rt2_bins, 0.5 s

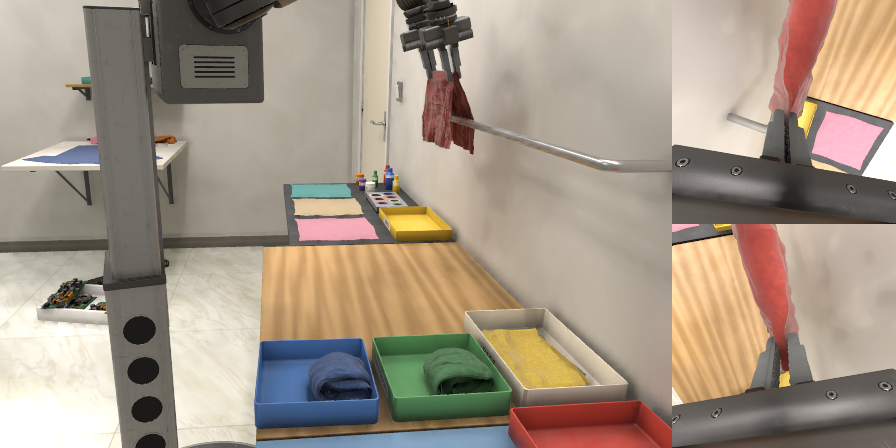R 628 0 510, 30 4 -95, 93 -24 29, 11. L 674 182 510, 26 -11 -96, -93 24 -28, 2. Base. Camera -106 -1198 537, 33 90 -28, 94 -34 1

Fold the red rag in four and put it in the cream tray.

0 84 125 146 123 130 123 242 86 125 146 130 128 125 254 128 128 128
